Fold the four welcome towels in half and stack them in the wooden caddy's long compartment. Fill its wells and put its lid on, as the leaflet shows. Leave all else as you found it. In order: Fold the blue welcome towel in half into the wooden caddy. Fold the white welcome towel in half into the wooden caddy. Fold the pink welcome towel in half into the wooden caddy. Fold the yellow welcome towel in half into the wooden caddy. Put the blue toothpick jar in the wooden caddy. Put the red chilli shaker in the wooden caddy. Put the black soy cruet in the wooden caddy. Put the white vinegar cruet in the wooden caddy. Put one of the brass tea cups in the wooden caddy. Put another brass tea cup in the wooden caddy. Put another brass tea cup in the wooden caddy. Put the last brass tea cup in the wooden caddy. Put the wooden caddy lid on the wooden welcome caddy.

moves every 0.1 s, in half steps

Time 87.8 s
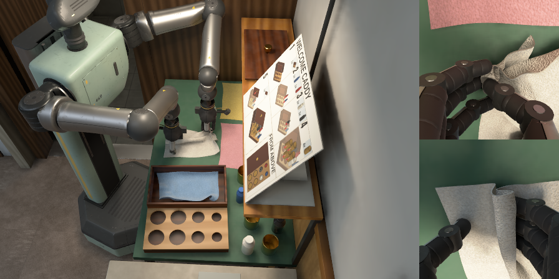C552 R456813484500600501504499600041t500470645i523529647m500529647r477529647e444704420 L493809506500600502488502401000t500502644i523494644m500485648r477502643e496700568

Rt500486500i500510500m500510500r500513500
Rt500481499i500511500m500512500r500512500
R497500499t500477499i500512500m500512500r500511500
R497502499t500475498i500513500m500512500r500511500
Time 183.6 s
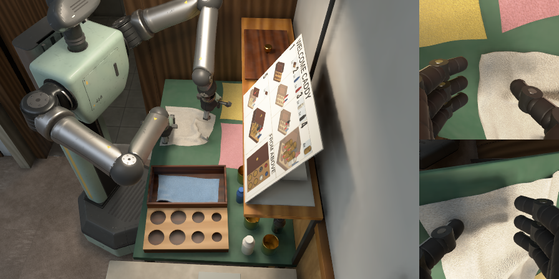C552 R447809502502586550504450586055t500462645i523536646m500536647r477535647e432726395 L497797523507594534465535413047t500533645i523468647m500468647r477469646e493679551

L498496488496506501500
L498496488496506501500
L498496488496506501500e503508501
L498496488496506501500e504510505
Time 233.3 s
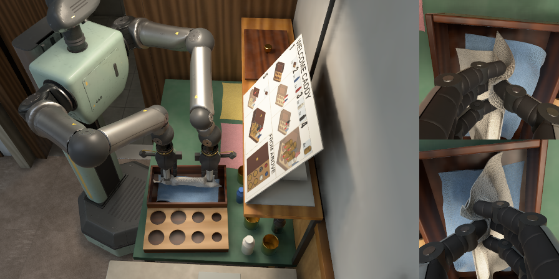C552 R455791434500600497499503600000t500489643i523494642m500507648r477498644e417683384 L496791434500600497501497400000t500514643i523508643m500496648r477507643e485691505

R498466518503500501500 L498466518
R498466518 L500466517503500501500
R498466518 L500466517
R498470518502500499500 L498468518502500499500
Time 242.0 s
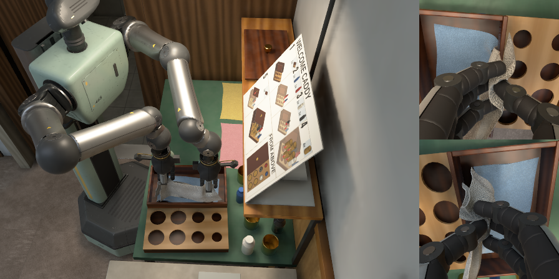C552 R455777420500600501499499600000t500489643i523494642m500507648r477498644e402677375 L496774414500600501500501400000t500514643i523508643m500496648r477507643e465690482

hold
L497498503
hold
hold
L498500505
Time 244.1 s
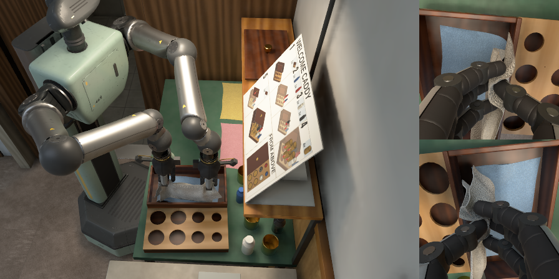C552 R455780421500600501499499600000t500489643i523494642m500507648r477498644e404679375 L496779419500600501501501400000t500514643i523508643m500496648r477507643e471690488

R499512503499500498500 L498514511
R499512503 L496514512501500502500
R498512501 L497514510
R498512501 L499514509
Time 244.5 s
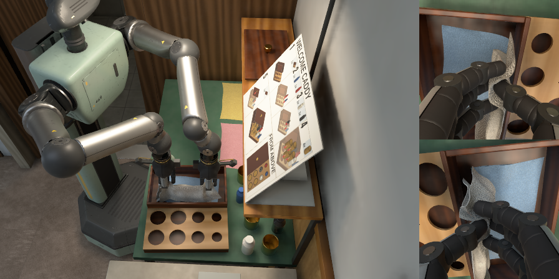C552 R455783421500600501499499600000t500489643i523494642m500507648r477498644e405681375 L495783420499600501501501400000t500514643i523508643m500496648r477507643e473691489

R499512503 L498514507
R499512503 L498514505
R497512503e508504505 L496516501
R497512503 L496516500
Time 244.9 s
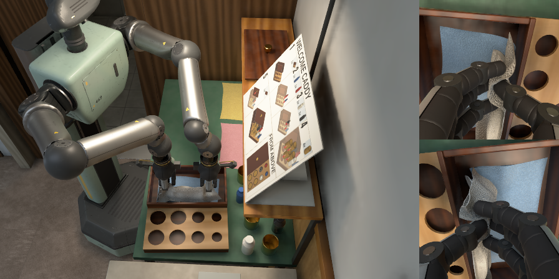C552 R455787421500600501499499600000t500489643i523494642m500507648r477498644e405682375 L495786421499600501501501400000t500514643i523508643m500496648r477507643e474693489

R497510503 L495516498
R499510503 L497514497
R497512503 L497514499
R498512505 L498514501
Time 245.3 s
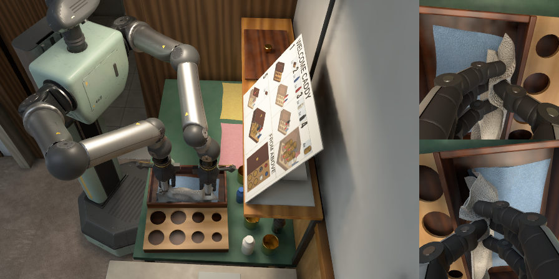C552 R454789421500600501499499600000t500489643i523494642m500507648r477498644e406683375 L495790419499600501501501400000t500514643i523508643m500496648r477507643e473696487

R498512507 L500514504
R499512509 L498514507
R498510511 L499510509
R498508511 L497508510
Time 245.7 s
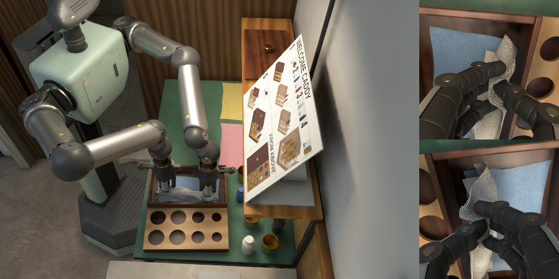C552 R454792422500600501499499600000t500489643i523494642m500507648r477498644e408685375 L495793420499600501501501400000t500514643i523508643m500496648r477507643e474698488

R499506509 L499506509
R499504509 L499504509
L498502507
hold
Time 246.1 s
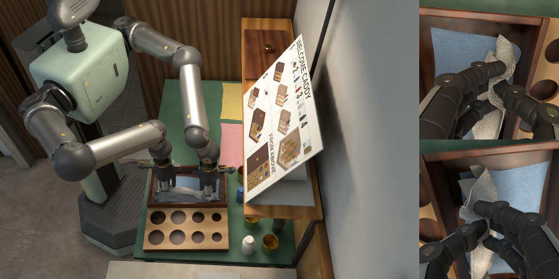C552 R454794423500600501499499600000t500489643i523494642m500507648r477498644e409686376 L495795421499600501501501400000t500514643i523508643m500496648r477507643e475698489

hold
hold
L498494501
L499490496
R499496503 L499486492
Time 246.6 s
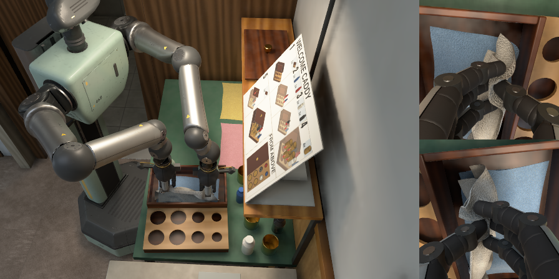C552 R454793423500600501499499600000t500489643i523494642m500507648r477498644e409686375 L495793420499600501501501400000t500514643i523508643m500496648r477507643e474698488

R498494501 L499482492499500498500
R498494501 L499482492
R499494503 L497484493
L498486494
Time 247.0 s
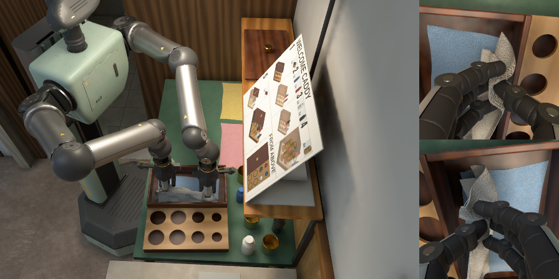C552 R454792423501600501499499600000t500489643i523494642m500507648r477498644e409685375 L494790417500600501501501400000t500514643i523508643m500496648r477507643e472697486

L499488498
R499498503499500503500 L500492500
hold
L498500507
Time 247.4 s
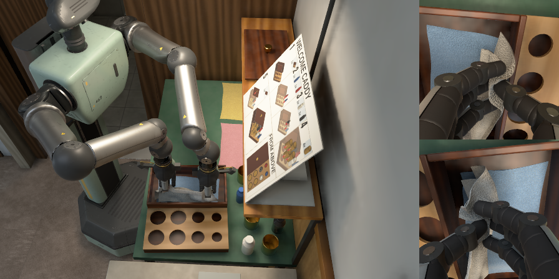C552 R454792423499600501499499600000t500489643i523494642m500507648r477498644e409685376 L495789417500600501501501400000t500514643i523508643m500496648r477507643e471696485

R498500505 L497504510
R496502508 L496508512
R496502508 L497508516
R498502507 L498506518
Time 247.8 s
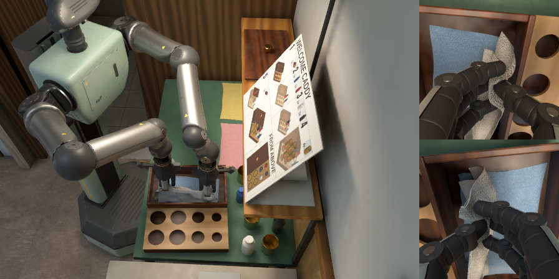C552 R454793424499600501499499600000t500489643i523494642m500507648r477498644e410686376 L494791419500600501501501400000t500514643i523508643m500496648r477507643e473697487

R499504509 L498506518
R498504511 L500506517
R499504513 L498504518
R500506513 L498504518
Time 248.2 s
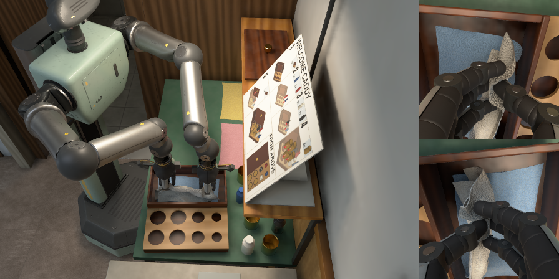C552 R454794426499600501499499600000t500489643i523494642m500507648r477498644e411686377 L494793422500600501501501400000t500514643i523508643m500496648r477507643e476696490

R500506511 L499504515
R500506511 L499506513
R499506513 L499508515
R499506513 L499510515
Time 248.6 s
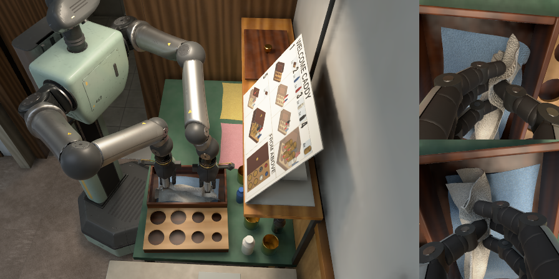C552 R454796428499600501499499600000t500489643i523494642m500507648r477498644e413688378 L494794425500600501501501400000t500514643i523508643m500496648r477507643e478697493

R500506513 L501508515
R500506511 L500508513
R499506509 L500508511
R499504509 L499506509
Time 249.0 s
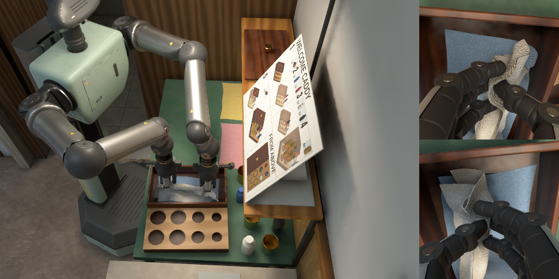C552 R454798430499600501499499600000t500489643i523494642m500507648r477498644e414689379 L495797427500600501501501400000t500514643i523508643m500496648r477507643e479697494

R498502507 L498502507
hold
R499500503
hold
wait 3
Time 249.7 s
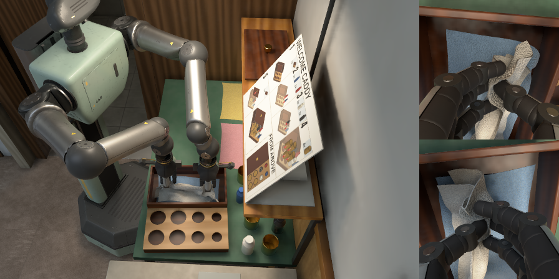C552 R454798430499600501499499600000t500489643i523494642m500507648r477498644e415689379 L494797427500600501501501400000t500514643i523508643m500496648r477507643e480698495

hold
L501498502
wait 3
L500500504
R500500504 L498502507
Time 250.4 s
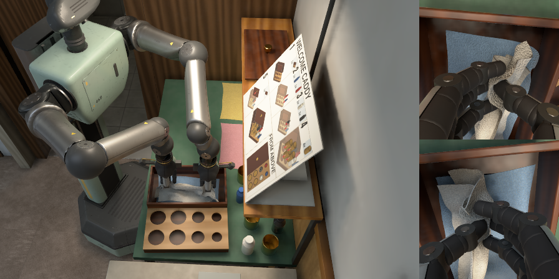C552 R454798430499600501499499600000t500489643i523494642m500507648r477498644e415689379 L495797427500600501501501400000t500514643i523508643m500496648r477507643e480698495

R499502509 L500504511
R500504511 L500506513
R500506511499502498500e510502509 L499508515
R500506511 L499508515
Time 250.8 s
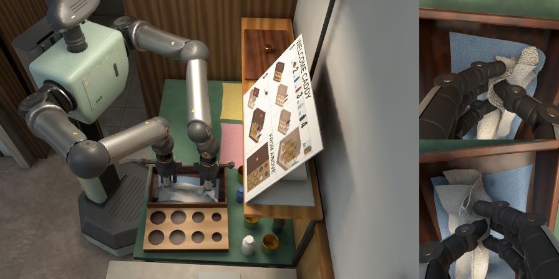C552 R454799432500600501500499600000t500489643i523494642m500507648r477498644e416690380 L495799429500600501501501400000t500514643i523508643m500496648r477507643e481698496

R500506511 L499508515
R500506513 L500508517
R500506513502500499500 L500508517
R500506511 L500508517502502499500
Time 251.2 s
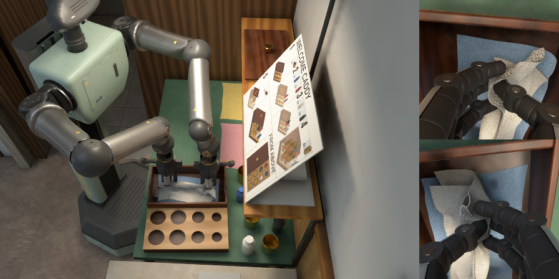C552 R455801434500600501500499600000t500489643i523494642m500507648r477498644e418691381 L495801432500600501501501400000t500514643i523508643m500496648r477507643e483699499

R500508511504500500500 L499508515504502499500
R500508511 L501508515504500499500
R502506510504500499500 L501506515
R502504510504500499500 L501506515503500501500
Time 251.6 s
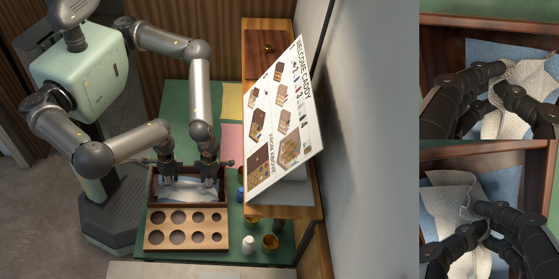C552 R455803436500600504500496600000t500489643i523494642m500507648r477498644e418693381 L495803435501600503501503400000t500514643i523508643m500496648r477507643e484699500

L498504511503500501500
R498502505 L499502509
L500500504502500499500
hold
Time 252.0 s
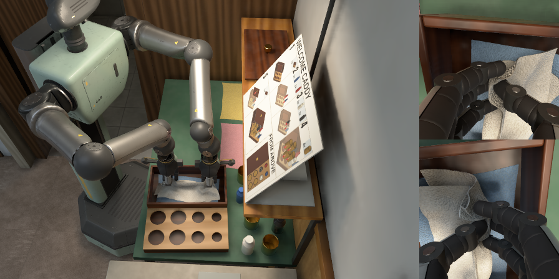C552 R455804437500600505500495600000t500489643i523494642m500507648r477498644e419693381 L496804437500600505500505400000t500514643i523508643m500496648r477507643e484700499

L499498503
hold
R499496503 L499496503
R499490503 L499490503
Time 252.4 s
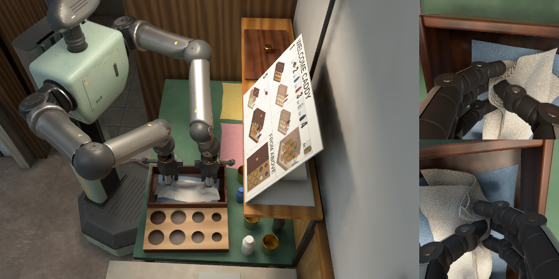C552 R455803437500600505500495600000t500489643i523494642m500507648r477498644e419693381 L496803437500600505500505400000t500514643i523508643m500496648r477507643e484700499

R499482503 L499482503
R499474503 L498472505
R498464505 L498464505
R496456508501498502500 L499458509
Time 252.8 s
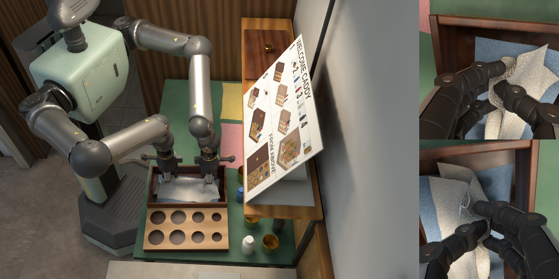C552 R455797437500600505500495600000t500489643i523494642m500507648r477498644e417690381 L495797437500600505500505400000t500514643i523508643m500496648r477507643e484696501

R497454510e493470505 L498454511
R498458511e494470507 L499456513
R497460516 L499458515
R497464516 L498464518
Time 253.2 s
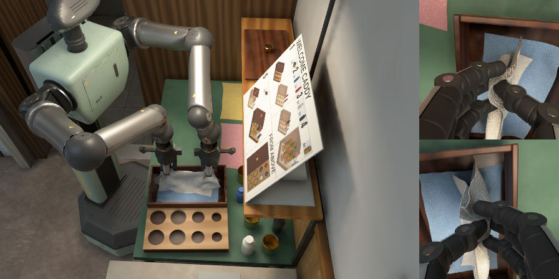C552 R455788439500600505499495600000t500489643i523494642m500507648r477498644e415684382 L495788440500600505501505400000t500514643i523508643m500496648r477507643e484690504

R497466516 L498466518
R495470521502502499500 L495470521
R495470526 L495470526502502499500
R493470533 L494470530
